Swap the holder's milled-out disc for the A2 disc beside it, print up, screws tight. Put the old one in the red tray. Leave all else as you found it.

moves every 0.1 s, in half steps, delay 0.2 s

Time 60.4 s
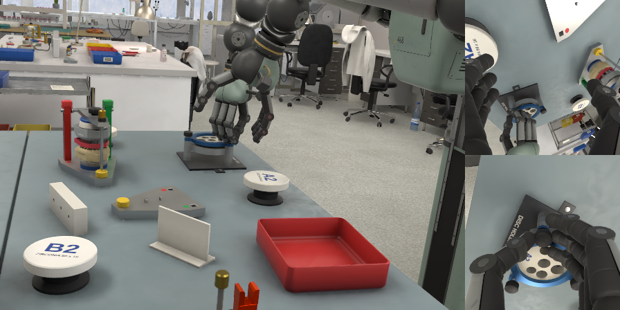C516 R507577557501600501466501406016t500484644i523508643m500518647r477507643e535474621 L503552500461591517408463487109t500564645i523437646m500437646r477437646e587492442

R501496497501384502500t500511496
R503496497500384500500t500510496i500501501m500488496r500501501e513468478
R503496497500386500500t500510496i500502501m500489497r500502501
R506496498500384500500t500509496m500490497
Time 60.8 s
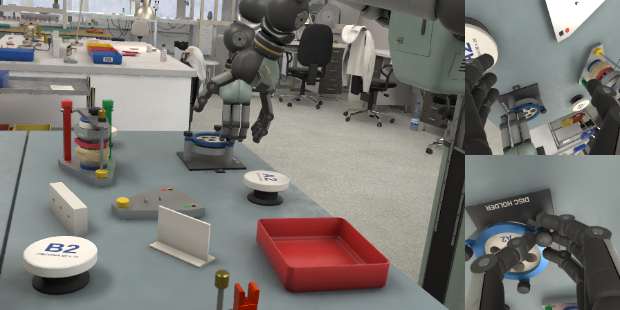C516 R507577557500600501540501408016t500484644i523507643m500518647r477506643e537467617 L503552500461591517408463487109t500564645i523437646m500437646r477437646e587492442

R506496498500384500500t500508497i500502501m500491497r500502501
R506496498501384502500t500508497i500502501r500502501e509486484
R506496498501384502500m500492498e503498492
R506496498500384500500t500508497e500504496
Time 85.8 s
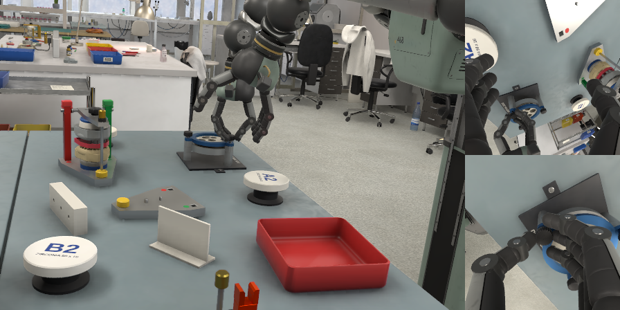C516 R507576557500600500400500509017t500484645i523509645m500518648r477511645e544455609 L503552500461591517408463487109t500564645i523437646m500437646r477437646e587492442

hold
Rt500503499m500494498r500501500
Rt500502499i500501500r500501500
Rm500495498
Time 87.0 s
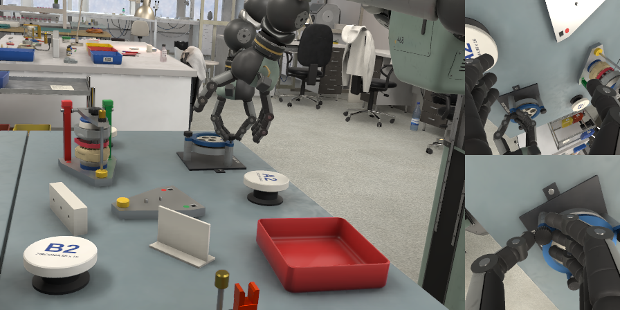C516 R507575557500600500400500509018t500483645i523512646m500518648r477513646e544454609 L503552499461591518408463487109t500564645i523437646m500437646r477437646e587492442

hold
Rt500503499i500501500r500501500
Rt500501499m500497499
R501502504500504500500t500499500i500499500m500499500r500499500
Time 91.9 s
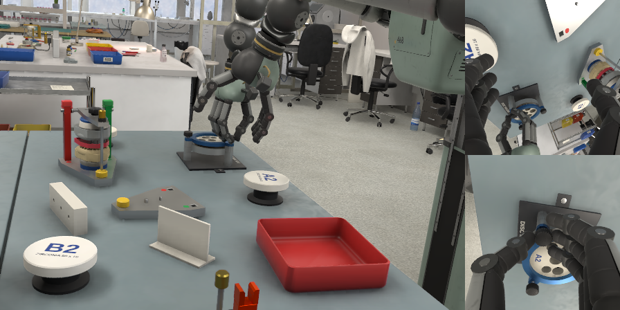C516 R507576557500600501429501430016t500484644i523510645m500518647r477510645e534475621 L503552499461591518408463487109t500564645i523437646m500437646r477437646e587492442

R501496497501384502500t500517492i500498500m500481493r500498500
R503496497501382502500e512468476
R503496497500382500500t500516493m500480493
R505496496500384500500t500515493m500481493
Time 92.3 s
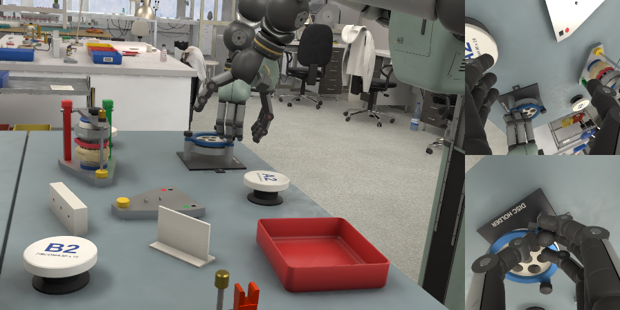C516 R507576557500600501508501400015t500486643i523504642m500519647r477504642e537468618 L503552500461591517408463487109t500564645i523437646m500437646r477437646e587492442

R507496495500384500500t500515494i500501501r500501501e515472473
R507496495500384500500t500514494m500482494e517470472
R507496497500382500500m500483494e512482480
R507496497500384500500t500513494i500501500r500501500e503498490
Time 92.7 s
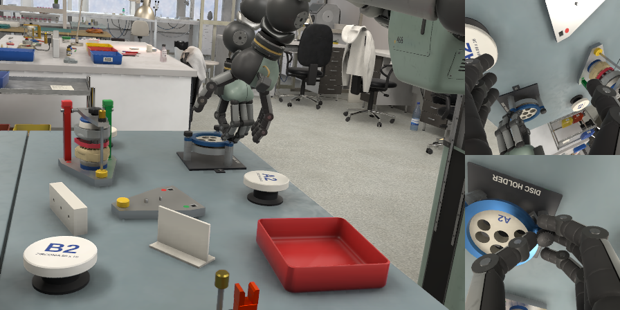C516 R507576557500600501581501442015t500485644i523504643m500518647r477504643e540461614 L503552500461591517408463487109t500564645i523437646m500437646r477437646e587492442

R508498499500386500500t500513495i500501501m500484495r500502501e499504496
R508498499500386500500t500512496i500502501m500485495e499506496
R506498500500384500500e500504496
R506498500500384500500t500511495r500501500e500504496
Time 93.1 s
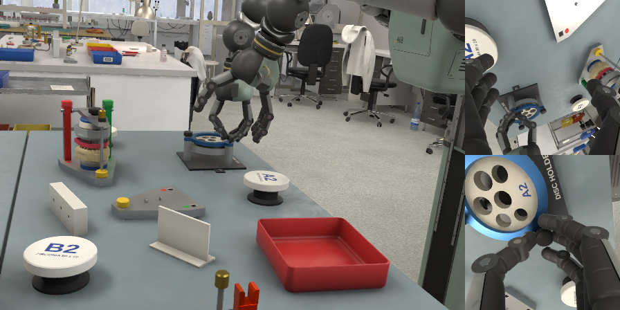C516 R507576557500600501597500525016t500485644i523505643m500518648r477505643e541460613 L503552499461591518408463487109t500564645i523437646m500437646r477437646e587492442

R507498502501384502500t500510496i500501500m500486495r500501500e497506499
R507500502501384502500t500509496i500502500m500487495r500502500e497506499
R505500502500384500500r500502501e500502496
R505498502500384500500e500504494
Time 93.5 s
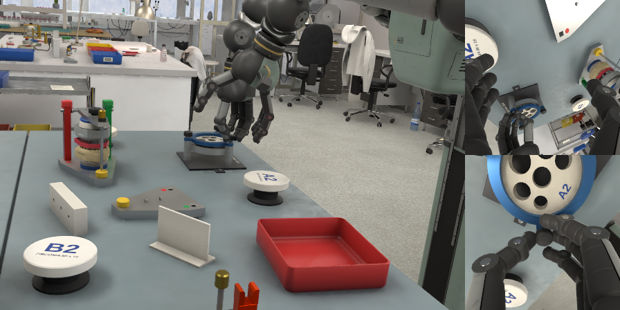C516 R507576557500600501544499590016t500484645i523506644m500518648r477506644e541460613 L503552499461591518408463487109t500564645i523437646m500437646r477437646e587492442

R505498502501386502500t500510496m500486495e497506499
R503498503501386502500t500511496i500499500r500499500e498506494
R503498501500384500500t500512495i500498500m500484494r500498499e499506496
R503498501500382500500e502502493
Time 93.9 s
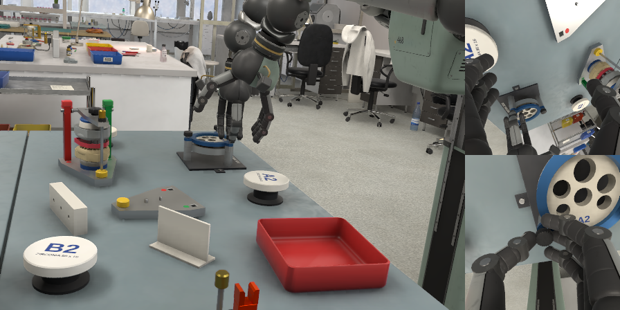C516 R507576557500600501460499592016t500485644i523508644m500518648r477508645e541459613 L503552499461591518408463487109t500564645i523437646m500437646r477437646e587492442

R503498501501382502500t500511496
R503498501501390502500t500510496
R503498501500434500500
R501498502500476500500t500509496i500501500
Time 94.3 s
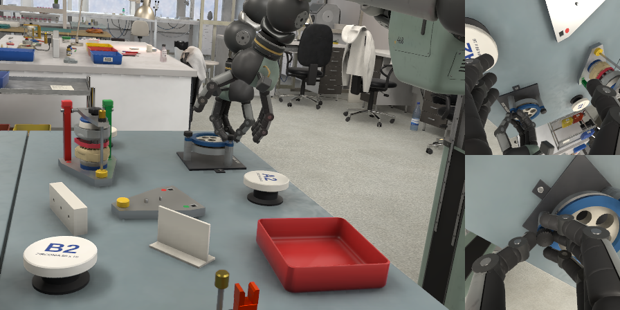C516 R507576557500600501404499529016t500485644i523506644m500519648r477507644e543457610 L503552500461591517408463487109t500564645i523437646m500437646r477437646e587492442

Rt500509497m500484494
Rt500508497r500501500
Rt500509497
R503496501
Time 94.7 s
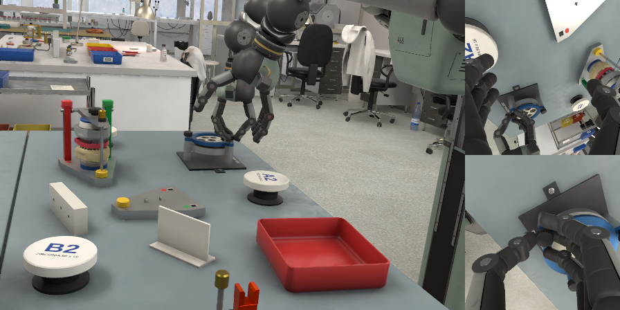C516 R507576557500600501400500509016t500485645i523507644m500518648r477506644e544456609 L503552500461591517408463487109t500564645i523437646m500437646r477437646e587492442

hold
R503496501
hold
hold
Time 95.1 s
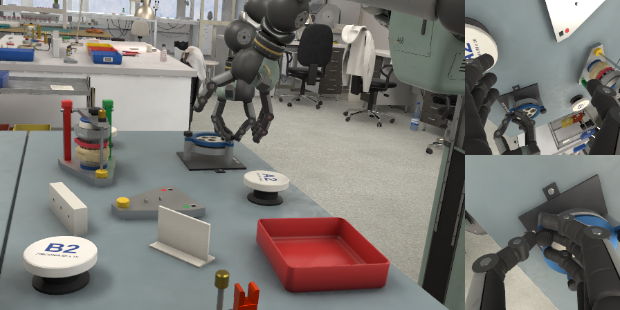C516 R507576557500600501400500509016t500485645i523507644m500518648r477507644e544456609 L503552499461591518408463487109t500564645i523437646m500437646r477437646e587492442

hold
hold
R503496501
hold
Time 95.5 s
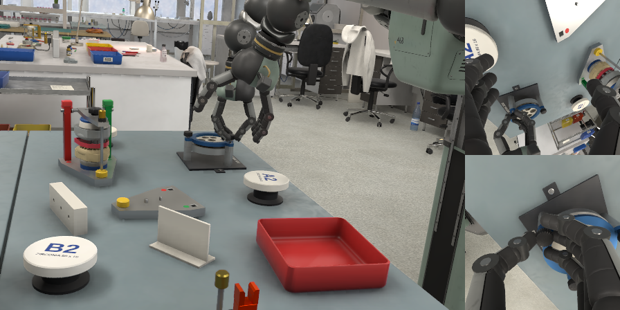C516 R507576557500600501400500509016t500485645i523507644m500518648r477507644e544456609 L503552499461591518408463487109t500564645i523437646m500437646r477437646e587492442

hold
hold
hold
R501496504
hold
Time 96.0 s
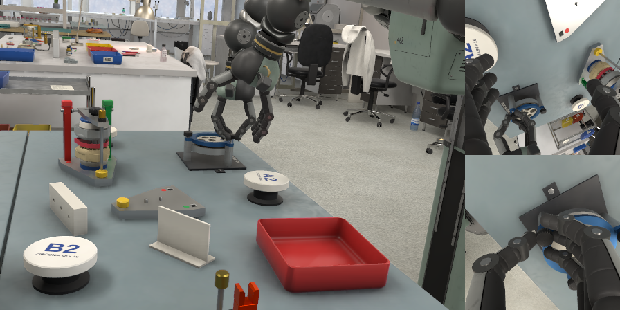C516 R507575557500600501400500509016t500485645i523507644m500518648r477507644e544456609 L503552499461591518408463487109t500564645i523437646m500437646r477437646e587492442

hold
hold
R503502501500498500500t500504498m500492497
R503504501500494500500t500499500m500499500
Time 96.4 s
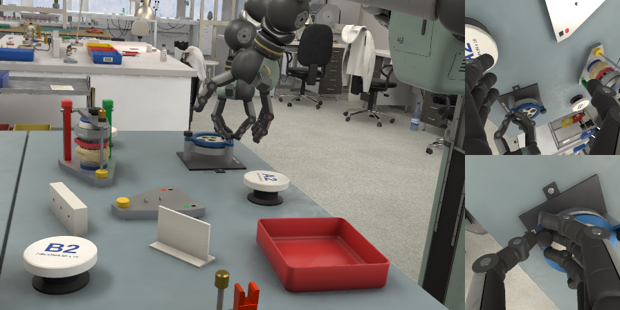C516 R507575557500600501400500509016t500485645i523507644m500518648r477507644e544455610 L503552499461591518408463487109t500564645i523437646m500437646r477437646e587492442

R503504501500494500500i500501500m500501500r500501500
R501500504500494500500
Rt500499500i500502500m500501500r500502500
R501498504498496501500i500502500r500502500
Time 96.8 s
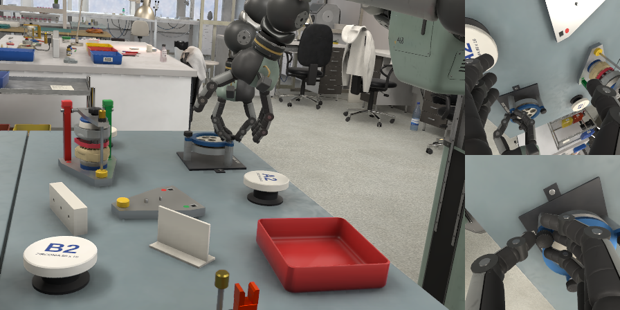C516 R507576557500600501400500505019t500483645i523507644m500520648r477508644e544456609 L503552499461591518408463487109t500564645i523437646m500437646r477437646e587492442

R501496504t500495500i500506501m500505500r500506501
R501494502500504500500t500491500i500512502m500506499r500512502
R503490501500524500500i500513502r500513502
R503488501500548500500i500511502m500502499r500510502
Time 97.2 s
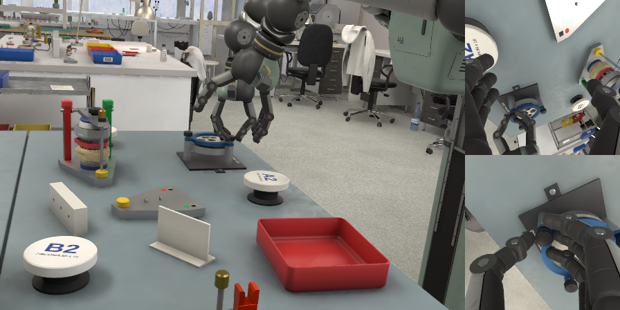C516 R507575557500600500400500505027t500479645i523513645m500524648r477513645e544455609 L503552500461591517408463487109t500564645i523437646m500437646r477437646e587492442

R503484501500578500500r500506501
R501482504499604498500m500499500e476534531
R500480504497616499500i500502500r500502500e474540534
R496478506498618501500m500499500e482532524
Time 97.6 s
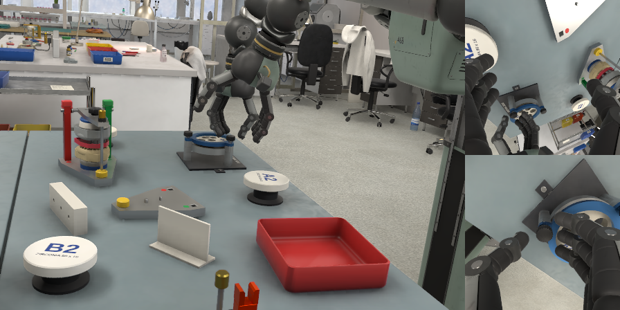C516 R507572556500600501417500556034t500474645i523523647m500525647r477523646e541458614 L503552499461590518408463487109t500564645i523437646m500437646r477437646e587492442

R489480504500618500500
R481484505500618500500
R473492508499616498500
R468496510499618498500
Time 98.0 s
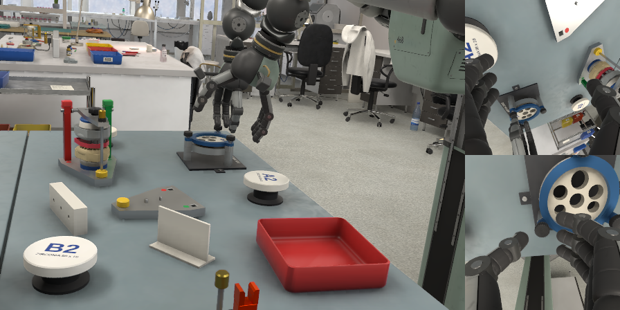C516 R505568557500600501491499600034t500474645i523524647m500525647r477524646e538465619 L503552500461591518408463487109t500564645i523437646m500437646r477437646e587492442

R466498513500616500500e493528494
R466498513498616501500e495524491
R466498511498616501500
R466500511500616500500e496532484
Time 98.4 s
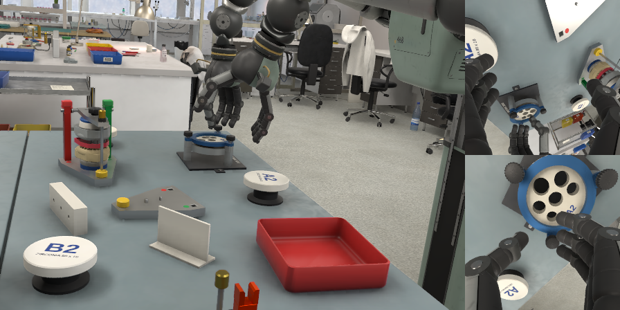C516 R497568559500600501572499570034t500474645i523524647m500525647r477524646e536471619 L503552499461591517408463487109t500564645i523437646m500437646r477437646e587492442

R468500510500616500500e501514476
R468498510500618500500e503510475
R468496510498614501500e502514471
R468500512498616501500e502518471
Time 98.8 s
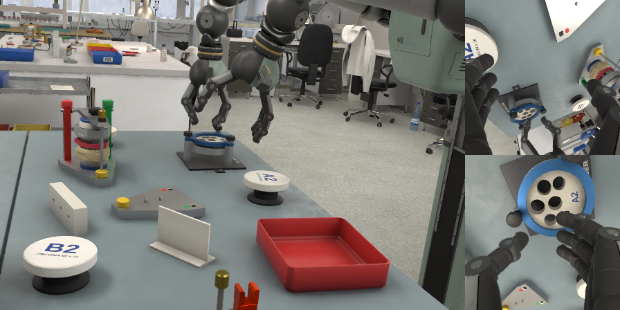C516 R489568560501600501599499489034t500474645i523524647m500525647r477524646e536475616 L503552499461591518408463487109t500564645i523437646m500437646r477437646e587492442

R470504512498618501500e502522471
R476508509498618501500e502526471
R486516508500616500500e500532478
R493520505498616501500e500532483
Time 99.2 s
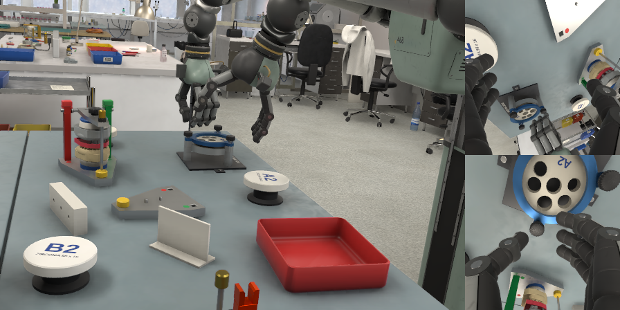C516 R482569562501600500554500416034t500474645i523524647m500525647r477524646e536478611 L503552499461591517408463487109t500564645i523437646m500437646r477437646e587492442

R500520504498618501500e498532490
R502516506498616501500e501530491
R504516505498616501500e502522493
R503512503498612501500e503518490
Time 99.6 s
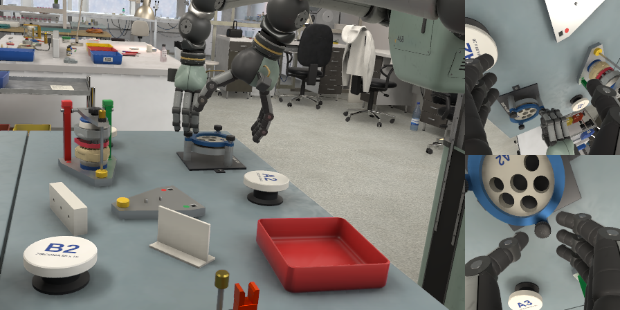C516 R481574562500600500470500405034t500474645i523524647m500525647r477524646e535484610 L503552499461591517408463487109t500564645i523437646m500437646r477437646e587492442

R503506503498612501500e503512490
R503506503498608501500e503508490
R503506503498592501500
R505502502498568501500e505504492
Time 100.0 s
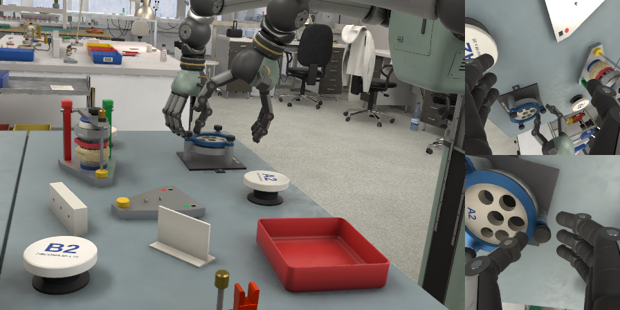C516 R481576562500600500409500459034t500474645i523524647m500525647r477524646e535486610 L503552499461591518408463487109t500564645i523437646m500437646r477437646e587492442

R504500505500540500500
R504500505500516500500
hold
hold
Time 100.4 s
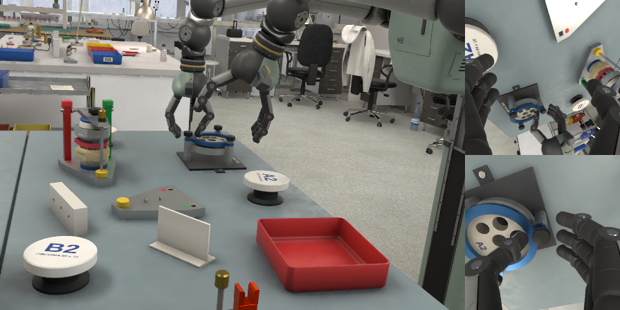C516 R481577562500600501400500491034t500474645i523524647m500525647r477524646e535487610 L503552499461591518408463487109t500564645i523437646m500437646r477437646e587492442

hold
hold
hold
R506498504
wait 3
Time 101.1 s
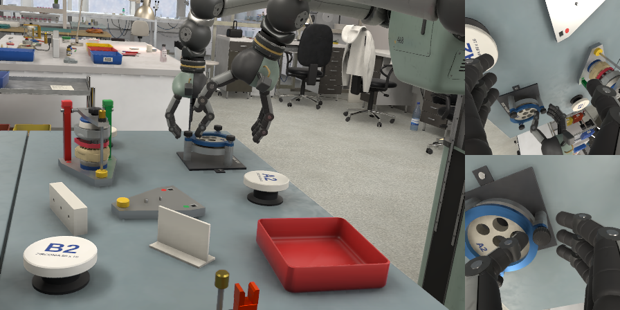C516 R481577562500600501400500491034t500474645i523524647m500525647r477524646e535487611 L503552499461591518408463487109t500564645i523437646m500437646r477437646e587492442

R504496500500498500500t500503500i500497500m500497500r500498500
R504496500499494498500t500507500i500494500m500493500r500494500
R505498502499488498500t500510500i500491500m500490500r500491500
R504498505500478500500t500510500i500490500m500494500r500490500
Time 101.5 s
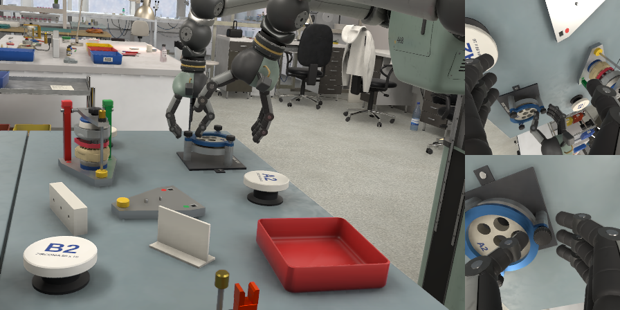C516 R481577562501600500401501488026t500477645i523521647m500521647r477521646e535486610 L503552499461591518408463487109t500564645i523437646m500437646r477437646e587492442

R504498505500454500500t500505500i500495500m500494500r500495500
R505498502500430500500t500501500i500496500m500499499r500495500
R504498500500408500500t500511495i500496498m500492497r500496498e505478490
R505498502500392500500t500521490i500491496m500486495r500491496
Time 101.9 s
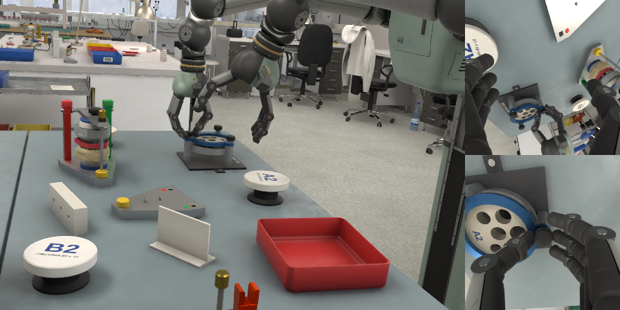C516 R481577562501600500414501449019t500482645i523514647m500518647r477514647e535485610 L503552499461591517408463487109t500564645i523437646m500437646r477437646e587492442

R505496502500384500500t500524488i500490495m500484494r500491495
R504496500500382500500t500520490i500493497r500494497
R504496499500382500500t500519491i500496499m500482494r500497499
R505496496500384500500t500517492i500499500
